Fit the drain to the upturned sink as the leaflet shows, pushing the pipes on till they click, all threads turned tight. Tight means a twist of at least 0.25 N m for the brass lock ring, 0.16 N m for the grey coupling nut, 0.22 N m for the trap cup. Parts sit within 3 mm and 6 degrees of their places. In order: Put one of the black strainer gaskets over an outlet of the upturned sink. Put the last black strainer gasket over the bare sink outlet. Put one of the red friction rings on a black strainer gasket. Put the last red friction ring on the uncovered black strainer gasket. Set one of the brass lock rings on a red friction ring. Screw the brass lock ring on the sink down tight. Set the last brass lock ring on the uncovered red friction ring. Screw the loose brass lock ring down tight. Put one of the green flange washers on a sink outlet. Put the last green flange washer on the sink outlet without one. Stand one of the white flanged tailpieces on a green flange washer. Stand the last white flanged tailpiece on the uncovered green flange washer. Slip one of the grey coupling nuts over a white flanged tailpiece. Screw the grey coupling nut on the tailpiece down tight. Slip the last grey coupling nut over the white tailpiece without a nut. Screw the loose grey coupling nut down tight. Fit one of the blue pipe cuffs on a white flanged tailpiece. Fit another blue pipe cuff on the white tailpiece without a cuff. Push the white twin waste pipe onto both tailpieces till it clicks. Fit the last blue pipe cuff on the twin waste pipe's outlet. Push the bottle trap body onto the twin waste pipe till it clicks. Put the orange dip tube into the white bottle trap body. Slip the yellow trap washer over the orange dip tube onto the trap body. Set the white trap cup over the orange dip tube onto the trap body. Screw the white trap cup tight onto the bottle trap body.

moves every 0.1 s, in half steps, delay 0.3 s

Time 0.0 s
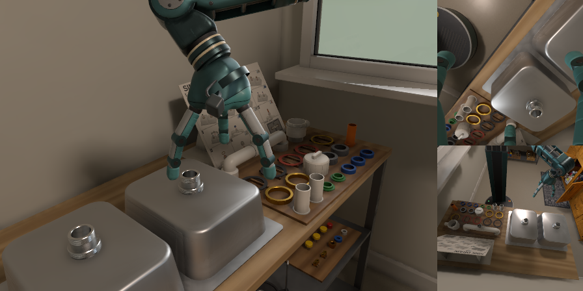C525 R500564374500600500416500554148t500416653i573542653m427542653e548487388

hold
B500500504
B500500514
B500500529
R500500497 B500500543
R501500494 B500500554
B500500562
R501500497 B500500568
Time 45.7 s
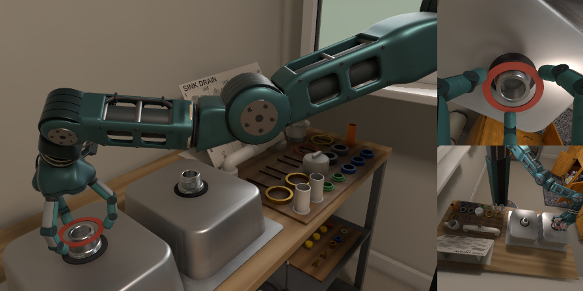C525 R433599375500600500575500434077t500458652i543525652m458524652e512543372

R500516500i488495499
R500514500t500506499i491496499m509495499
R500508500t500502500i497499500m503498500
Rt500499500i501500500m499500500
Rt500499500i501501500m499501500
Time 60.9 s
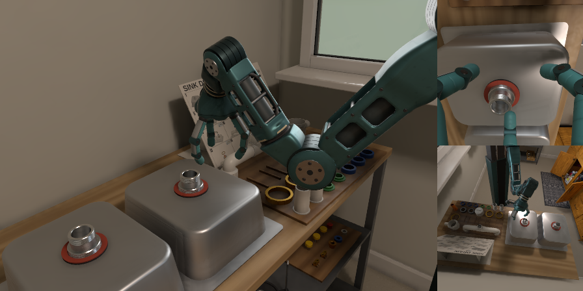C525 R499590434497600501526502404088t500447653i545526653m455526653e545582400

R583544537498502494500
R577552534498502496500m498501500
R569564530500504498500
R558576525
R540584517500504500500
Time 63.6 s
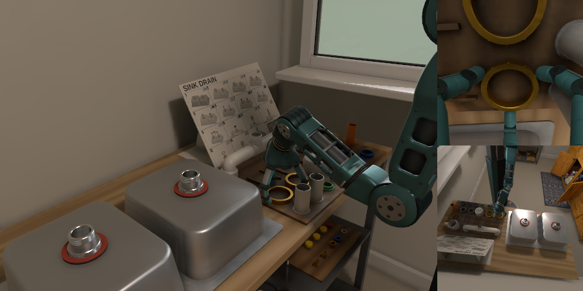C525 R538632451500600500523500403075t500455653i540523652m460523653e585597389

Rt500512498i487492497m515491497
Rt500515497i483490496m518489495
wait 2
R500480500
R500456500
R496428500
R494408495500498500500
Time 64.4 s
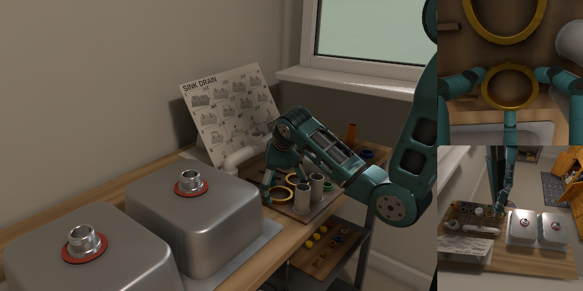C525 R538632451500600500523500403070t500457652i537522652m462522653e585597389

R476406482500488500500
R457414469500480498500
R442424459500474498500
R434436451498468500500
R427446446498466500500
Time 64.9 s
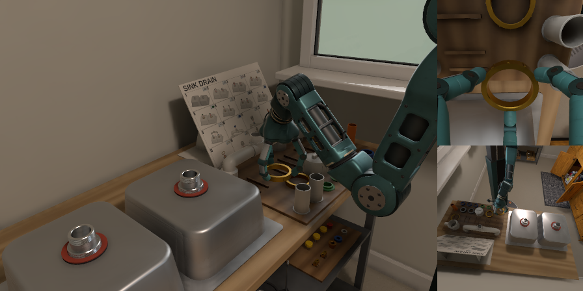C525 R534611448500600500529500404070t500457652i537522652m462522653e578596396

R423452444500466500500
R423460442500466500500
R421464442498466500500
R419468440498466500500
R419470440498468502500
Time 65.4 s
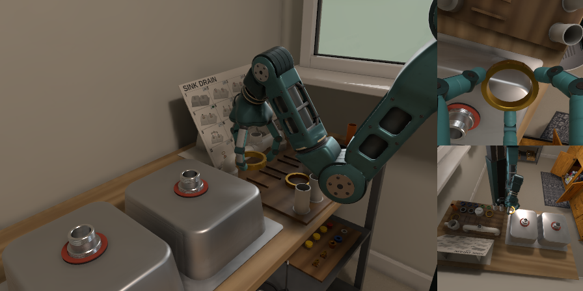C525 R515595434500600501556500417070t500457652i537522652m462522653e561590400

R419474440500470502500
R419476439500470502500
R419478439498472500500
R419480440498474500500
R417484439500474502500
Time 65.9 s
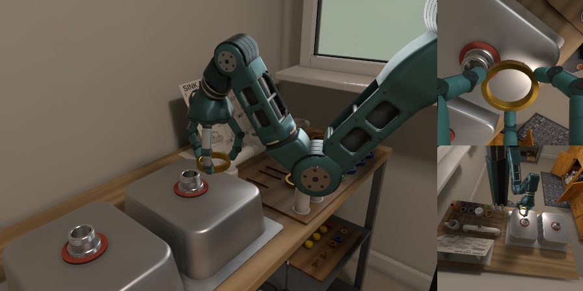C525 R492587418501600501579500438070t500457652i537522652m462522653e545583396

R417486439500476502500
R416490437500476502500i484490495m517489495
R414492437498478502500i484490495m517489495
R415496439498478502500i484490496m516489496
R417500441500480502500i484490496m516489496
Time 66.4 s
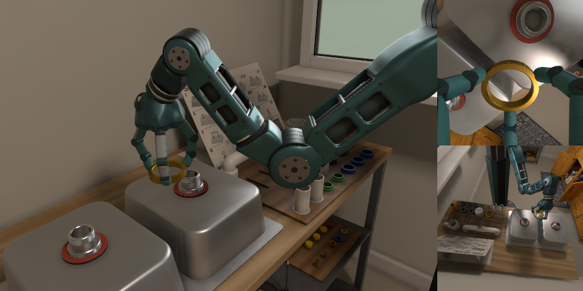C525 R469583401501600500592499460070t500457652i537522652m462522653e532573389

R417506441500482502500i484490496m516489495
R419514440498482502500i484490496m516489495
R425526444498484504500i484490496m516489496
R436538453500486504500i484490496m516489496
R460540473i484490496m516489496
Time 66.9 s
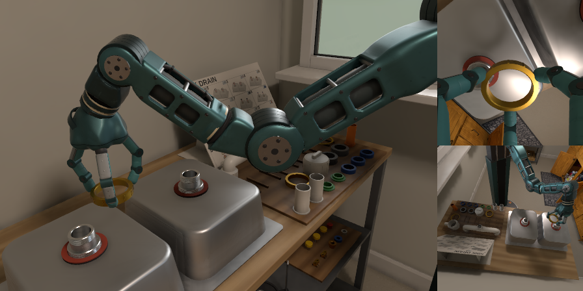C525 R446583384501600500598499479070t500457652i537521652m462522652e521560382

R481536492500498502500i484490496m516488496
R494520500i484490496m516488496
R500506502i484490496m516488496
Ri484490496m516488495
Ri484490496m516488495
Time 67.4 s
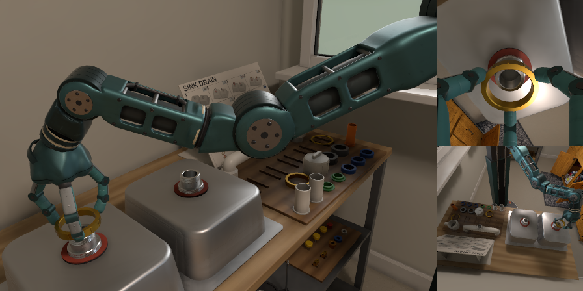C525 R434593375501600500599499487070t500457652i537521652m462522653e515551377

R500502500i484490496m516488495
R500516500i484490496m516488496
R500532502i484490496m516488496
R500536502i484489496m516488496
R500530500i484489495m516488495
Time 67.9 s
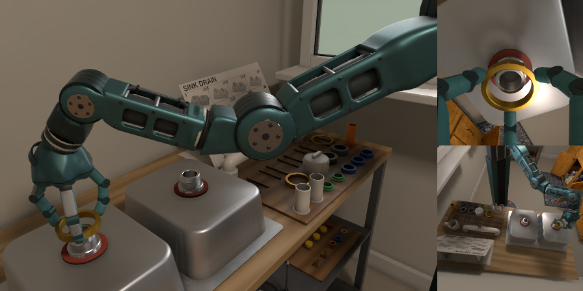C525 R434594375500600500599500487070t500457652i537521652m462522652e516552377

R500520500i484489496m516488495
R502514500500504500500i484489496m516488496
R500506500500524502500i484489496m516488496
R500500500500546502500i484489495m516488495
R500500500500556500500i484489495m516488495
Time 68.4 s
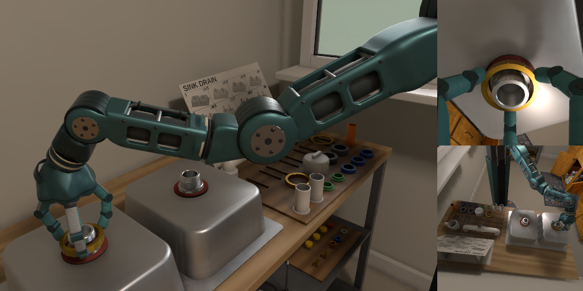C525 R434602375500600500599500487070t500457652i537521652m462522652e517554377

R500500500500558500500i484489495m516488495
R500500500500558500500i484489496m516488496
R500500500500554500500t500511498i488492497m512491497
R500500500500534500500t500504499i496497499m504497499
Rt500499500i501500500m499500500
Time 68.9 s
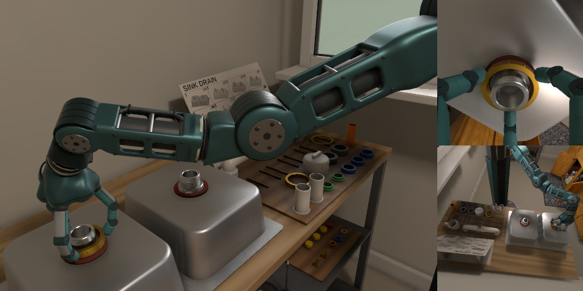C525 R434603375500600500583500445070t500457652i537521652m462522652e515550374

Rt500499500
Rt500498500i501501500m499501500
Rt500498500i502501500m498501500
Rt500495500i505503500m496503500
hold
hold
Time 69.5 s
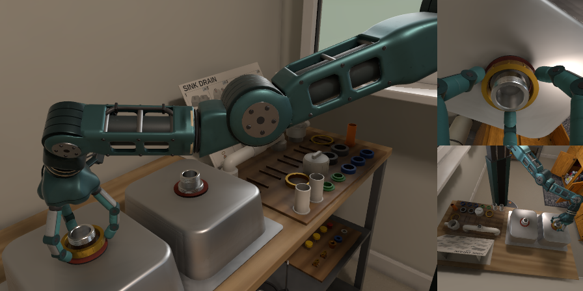C525 R434603375500600500570500429075t500454652i539523652m460523653e512543371

R500500500
R500500500500498500500t500497500i502501500m498501500
R500500500500490500500t500492500i507504500m493504500
R500500500500480500500
R500500500500474500500
R500500500500472500500
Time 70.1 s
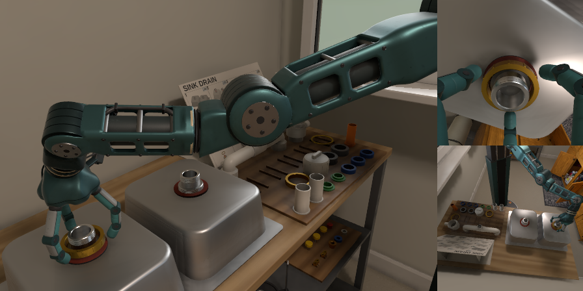C525 R434603375500600500571500429085t500449652i544525652m456525653e512543371

R500500500500468500500
R500500500500468500500
R500500500500468500500
R500500500500470500500
R500500500500472500500
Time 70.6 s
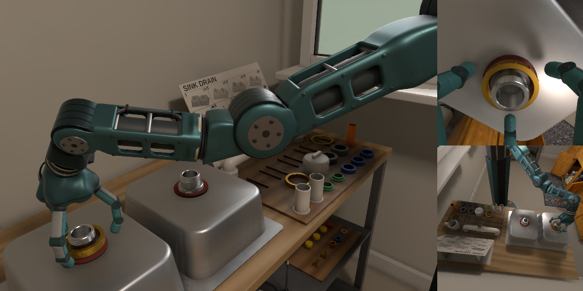C525 R434603375500600500586500449100t500442652i550529652m450529653e515550373

R500500500498476500500
R500502500498488500500
hold
R500500500
R500498500500500500500
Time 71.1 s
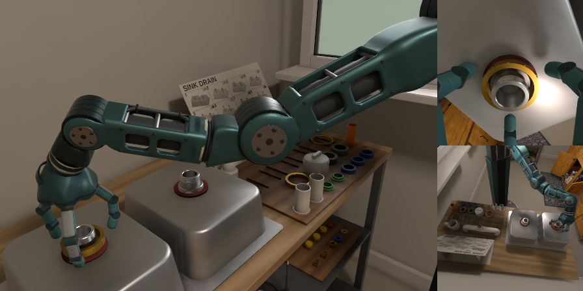C525 R434603375500600500597500474100t500442652i550529652m450529653e517553376

hold
R502500502
R515500511
R532500521
R546502528
R556502527
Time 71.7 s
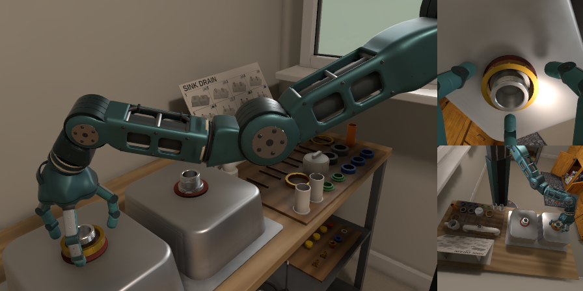C525 R435603375500600500597500476100t500442652i550529652m450529653e517554376

R562500517
R562502503
R558500479t500504500
R553500459t500505500
R535502443
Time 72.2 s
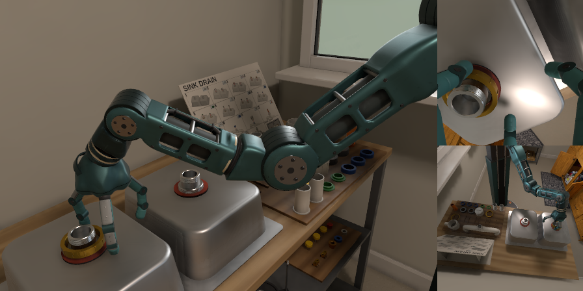C525 R449603382499600500597501475102t500438652i550529652m450529653e527568380

R514502433
R492502432
R473502438t500497500
R456500451t500495500
R443500469t500493501
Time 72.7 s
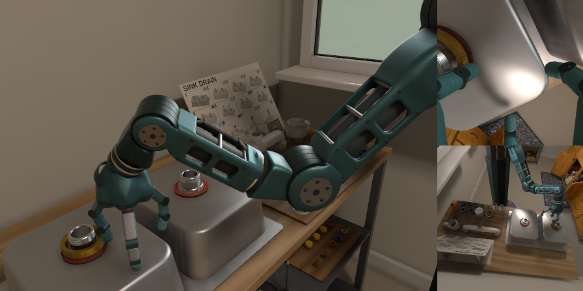C525 R459603370499600500597501475097t500446652i550529652m450529653e535576375

R437500491t500492501
R435500511t500492500
R443500535t500493500
R456498554t500495499
R477498562
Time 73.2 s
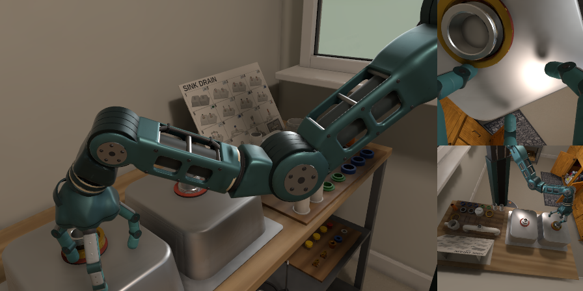C525 R446604361500600500597500476099t500444653i550529652m450529653e526566369

R495500563t500501500
R517500557t500502500
R534500549t500503500
R549502534t500504500
R560500517t500505500
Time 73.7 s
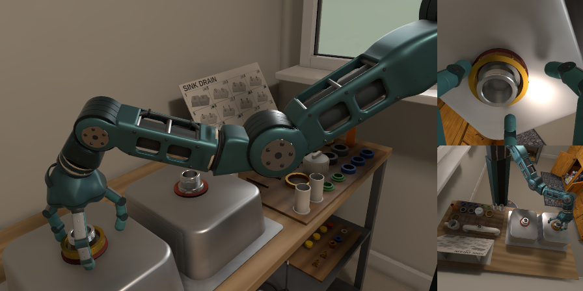C525 R439603375500600500597500476103t500437652i550529652m450529653e520559375

R562500495t500506500
R558500473t500507500
R544500452
R527500438t500503500
R504502431t500500501
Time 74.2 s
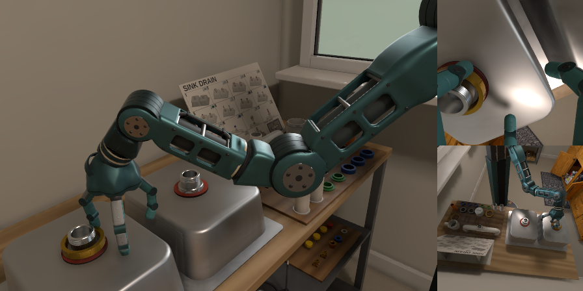C525 R453604381499600500597501475101t500440652i550529652m450529653e530572380

R484502433t500497501
R465500445t500496501
R450500458t500494500
R440500479t500493500
R436500499t500491500
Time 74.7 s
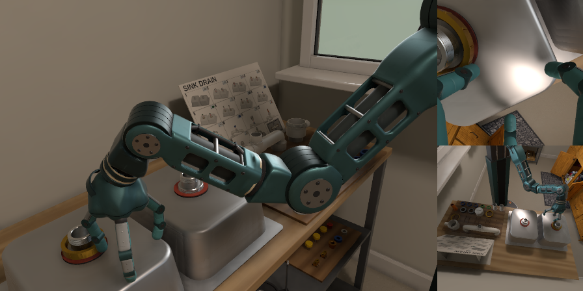C525 R457604365500600500597500475096t500447653i550529652m450529653e534575372

R440500523t500492499
R449500542t500493499
R465498559
R483498564t500499500
R505500562t500501500
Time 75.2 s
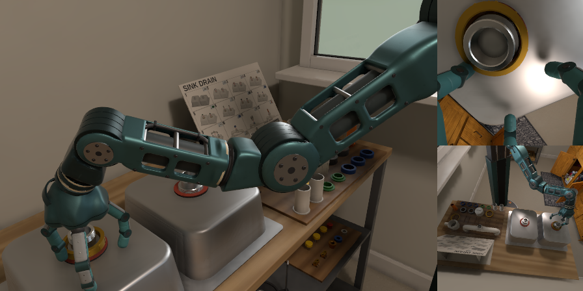C525 R442604363500600500597499476101t500440652i550529652m450529653e523562370

R525500556t500503500
R544500543t500504500
R554500528t500505500
R561502507t500506501
R561502485t500506501
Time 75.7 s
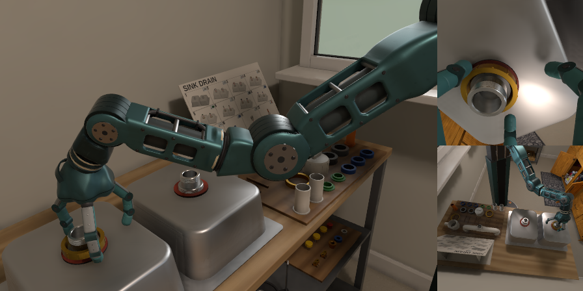C525 R442604379500600500597500475103t500438652i550529652m450529653e522562378

R553500461t500506501
R540502445t500505500
R516502432t500502500
R496502432t500498500
R475502440t500496500
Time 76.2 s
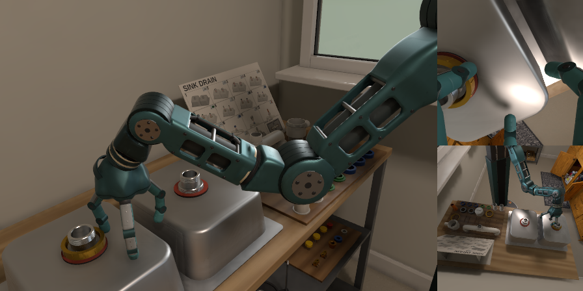C525 R457604378499600500597501474098t500445653i550529652m450529653e533575378

R460500449t500495500
R445500468t500493500
R437500487t500492500
R437500509t500491500
R440500531
